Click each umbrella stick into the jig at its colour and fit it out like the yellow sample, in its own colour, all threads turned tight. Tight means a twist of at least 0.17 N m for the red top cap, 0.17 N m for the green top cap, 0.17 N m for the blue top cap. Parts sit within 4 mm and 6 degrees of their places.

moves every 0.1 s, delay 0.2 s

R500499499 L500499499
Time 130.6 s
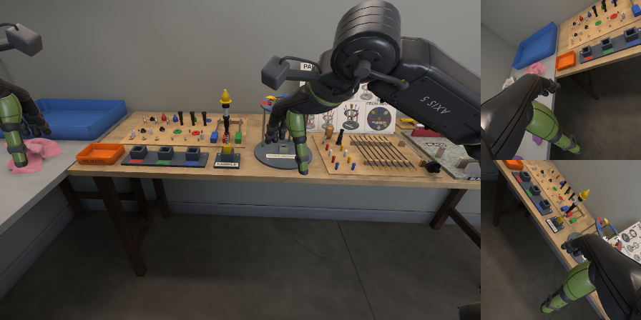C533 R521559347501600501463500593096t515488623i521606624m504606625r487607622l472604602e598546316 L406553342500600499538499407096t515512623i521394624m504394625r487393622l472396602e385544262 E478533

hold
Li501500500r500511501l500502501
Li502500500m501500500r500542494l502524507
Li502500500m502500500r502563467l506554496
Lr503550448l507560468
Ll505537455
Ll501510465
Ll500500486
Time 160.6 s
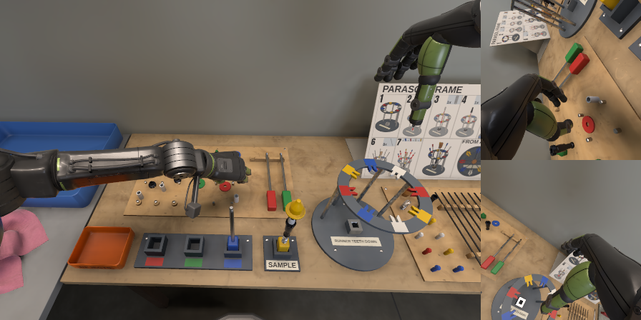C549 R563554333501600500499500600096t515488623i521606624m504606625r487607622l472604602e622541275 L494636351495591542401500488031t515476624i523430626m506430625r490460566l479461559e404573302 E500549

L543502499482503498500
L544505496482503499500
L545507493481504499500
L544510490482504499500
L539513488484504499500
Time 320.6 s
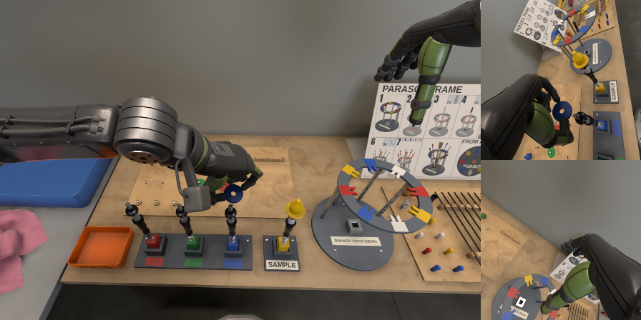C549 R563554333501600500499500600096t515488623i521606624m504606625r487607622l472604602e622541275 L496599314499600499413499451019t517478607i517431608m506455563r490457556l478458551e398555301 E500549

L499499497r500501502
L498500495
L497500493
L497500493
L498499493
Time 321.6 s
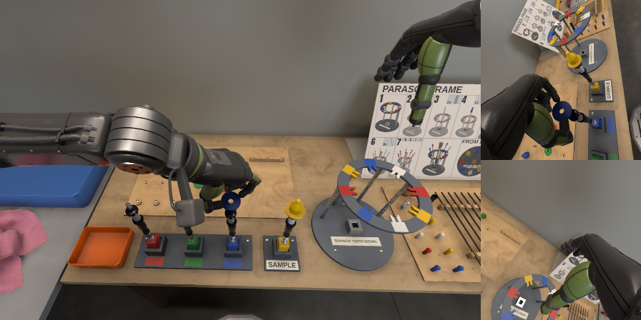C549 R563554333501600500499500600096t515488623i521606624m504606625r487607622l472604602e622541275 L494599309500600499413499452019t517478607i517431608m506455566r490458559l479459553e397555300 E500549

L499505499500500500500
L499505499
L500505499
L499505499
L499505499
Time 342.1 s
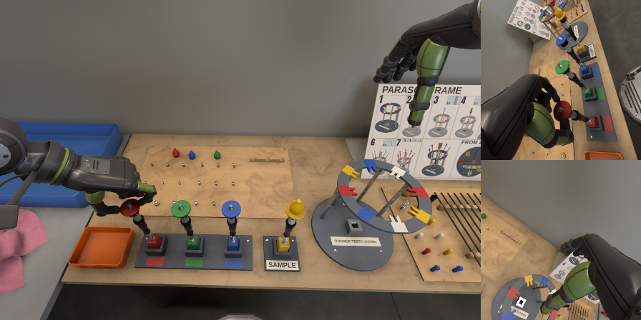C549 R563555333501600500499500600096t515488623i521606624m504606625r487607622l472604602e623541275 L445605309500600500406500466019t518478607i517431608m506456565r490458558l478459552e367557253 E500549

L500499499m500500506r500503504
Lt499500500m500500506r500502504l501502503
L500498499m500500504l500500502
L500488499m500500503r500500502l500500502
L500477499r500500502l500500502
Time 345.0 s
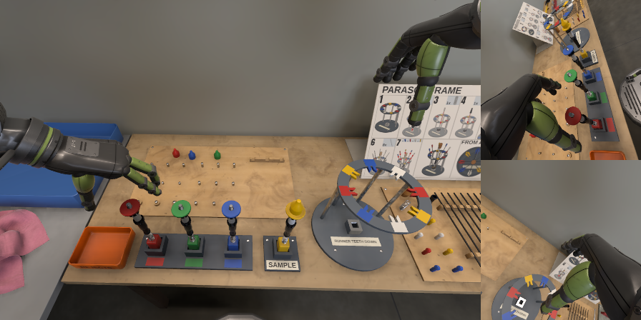C549 R563555333501600500499500600096t515488623i521606624m504606625r487607622l472604602e623541275 L445594309500600499406500467096t516511623i523395624m506397626r490460566l479461559e367555254 E500549

L502506517t500484501i500512500m500512500
L502512528500499500500i500511500m500512500
L503517536t500488500i500509499m500512500
L503520540500499500500t500489500i500511500m500512500
L503520541500498500500t500486500i500513500m500512500
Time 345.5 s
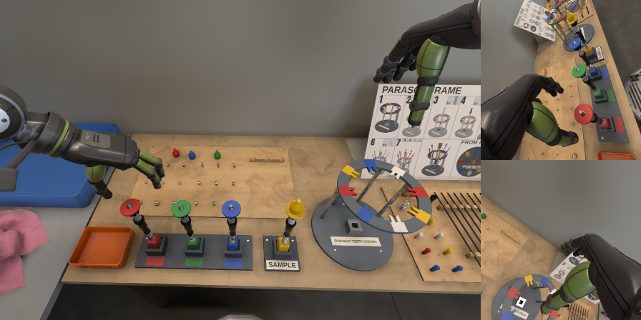C549 R563555333501600500499500600096t515488623i521606624m504606625r487607622l472604602e623541275 L446598319500600499406500466075t516497624i524408625m506405625r490460566l479461559e369557260 E500549

L503519541501498500500t500487500i500512500m500512500e514506529
L503519541501497500500t500491500i500510500m500512500
L503518541501496500500t500498500i500501500m500502500
L504519540500495500500t500499500i500504500m500504500
L505519540501492500500t500499500i500502500m500502500
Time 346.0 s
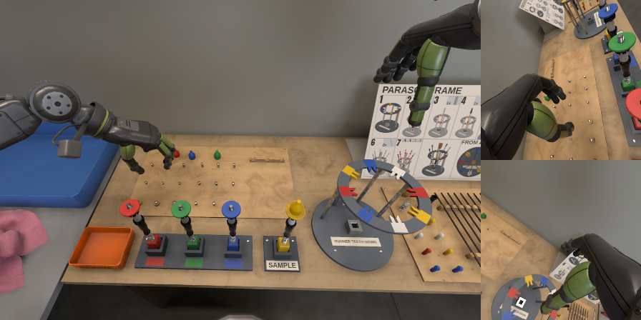C549 R563555333501600500499500600096t515488623i521606624m504606625r487607622l472604602e623541275 L447610341500600499407500463041t515481625i524424625m506424625r490460566l479461559e376561276 E500549

L506520539501488500500t500494499i500505499m500505499r500500498l500500499
L506522538501486500500t500498500i500501500m500501500r499500500l500500501e519507521
L507525537501486500500t500501500r500500501
L507526536501487500500
L507527535501488501500
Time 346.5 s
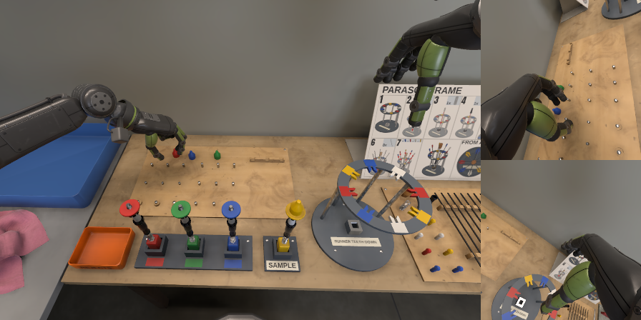C549 R563555333501600500499500600096t515488623i521606624m504606625r487607622l472604602e623541275 L450622363500600499416499446035t515478624i524427625m506427625r490460565l478461559e386567289 E500549

L507527535501489501500
L507526535501490500500
L506526534501490500500
L505524531501491500500
L503519521501494500500
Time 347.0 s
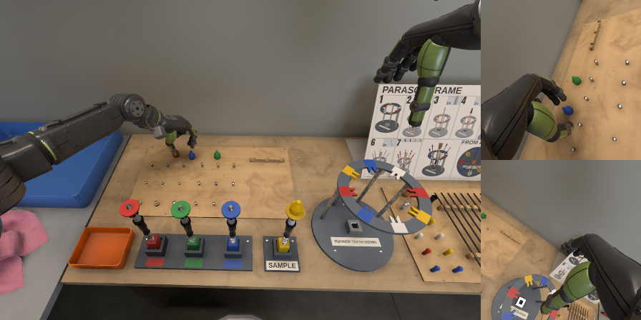C549 R563555333501600500499500600096t515488623i521606624m504606625r487607622l472604602e623541275 L453637382500600499428499430038t515480624i524427625m506426625r490460566l478461560e401574300 E500549

L502513512501496500500
L500506505
L499501500501499500500
hold
L499499499
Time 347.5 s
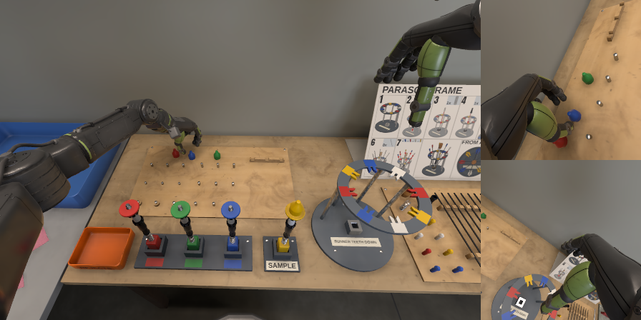C549 R563555332501600500499500600096t515488623i521606624m504606625r487607622l472604602e623541274 L454645391500600499434499424038t515480624i524427625m506426625r490460566l478461560e414579305 E500549

hold
hold
L500505499t500496500i500504500m500504500
L500512499i500502500m500502500r500500499l501500499
L500515498i500503500m500503500r499500500
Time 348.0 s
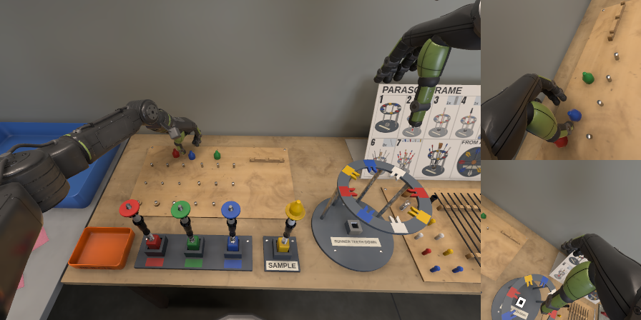C549 R563555333501600500499500600096t515488623i521606624m504606625r487607622l472604602e623541274 L454645391500600500435500424038t515480624i524427625m506426625r490460566l478461560e413579305 E500549

L500514498t500496499i500503499m500502499r500500499l500500499
L500514498t500501500i500501500m501500500r500500501
L500513499t500496500i500502500m500502500r500500499
L500509499i500503501m500504501r500500501l500500501
Li500504500
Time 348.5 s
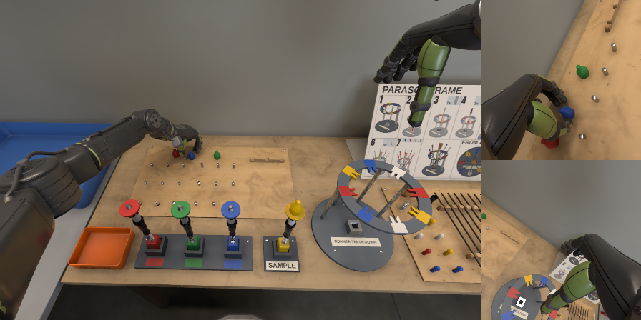C549 R563555332501600500499500600096t515488623i521606624m504606625r487607622l472604602e623541274 L454654391500600500435499424030t515475624i524431625m506430625r490460566l478461559e417583305 E500549

L499501499500499500500t500496500i500505500m500505500e501498501
Lt500496500i500506500m500506500e501497501
Li500505500
L499501498500501500500t500501500i500501500m500505500
Lt500498499i500503499m500502499r500500499
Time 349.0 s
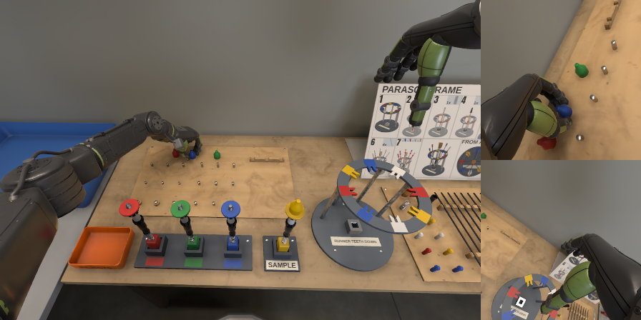C549 R563555333501600500499500600096t515488623i521606624m504606625r487607622l472604602e623541275 L455655391500600500435500424019t515471625i524436626m506437626r490460567l478461560e418583306 E500549

Lt500491498i499505498m500503498r500500498l501500498
Lt501485497i499507498m500505498r500500497l501500497
Lt501484496i499508498m500506498r500500497
L499498499r500500497l501500497
L501485498500498499500i499509497r500500497
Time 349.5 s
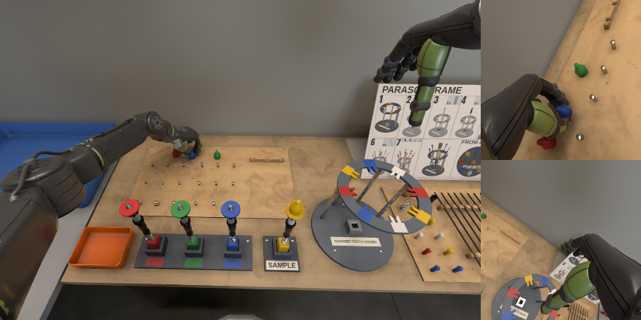C549 R563555333501600500499500600096t515488623i521606624m504606625r487607622l472604602e623541275 L455655391500600500435500424017t515471624i524438625m506439625r490460564l479461558e418583306 E500549

L504468496499496498500t502487497i498508498r500500497l500500498
L509456491498494498500t502490497i498506498m499505498r500500497l500500498
L515453486498493497500t502489497i499507498l500500498
L519452482498492496500i499507498r500499497l500499498
L520453479497491497500t502487497i499508498l500499498e484471498
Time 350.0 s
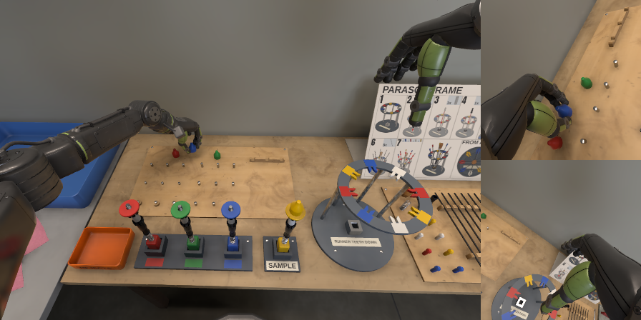C549 R563555332501600500499500600096t515488623i521606624m504606625r487607622l472604602e623541274 L458642389502600498440500420016t515470624i524438626m506439625r490460560l479461554e412577305 E500549

L520455476498490498500t502485496m500506498e486470498
L519458473499490498500i498509497m500506497r499499499l500499499
L517459469499490498500r499499499l500499499
L516461466499489499500
L514464462500487500500r500499499l500499499
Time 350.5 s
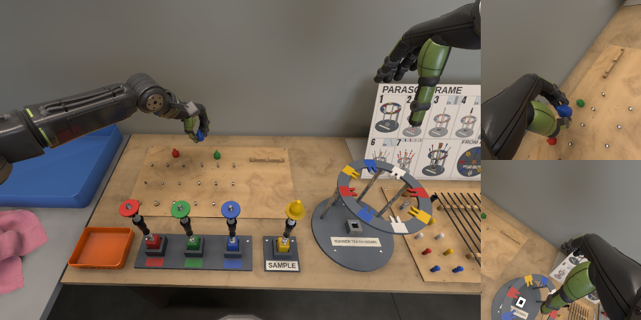C549 R563555333501600500499500600096t515488623i521606624m504606625r487607622l472604602e623541274 L469618377507600497455500411016t515470624i524438626m506440625r490459557l478459552e402563303 E500549

L513468458500486501500
L512473455500485502500e499481499
L512477451500483503500
L511483450499483503500
L512487448499484503500
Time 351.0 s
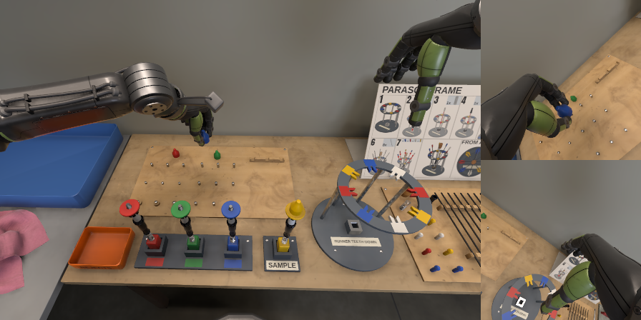C549 R563555333501600500499500600096t515488623i521606624m504606625r487607622l472604602e623541275 L476601355506600500479501402016t515470624i524438626m506440625r490458556l478458551e397553300 E500549

L514491448499485503500
L515494447499486502500e529486515
L517497447499488502500
L517498450499490502500e540483516
L516498457498493501500e538475511
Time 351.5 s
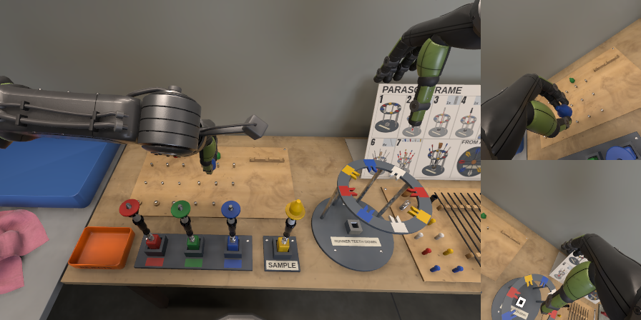C549 R563555333501600500499500600096t515488623i521606624m504606625r487607622l472604602e623541275 L483595328502600502507502400016t515470624i524438626m506440625r490458556l478458551e406546305 E500549

L513500465498496501500e533472506
L507500479e521481502
L502500492t501487496i499508497m500504498r500499500
Lt501489497i499507498m500504499
Lm500503499
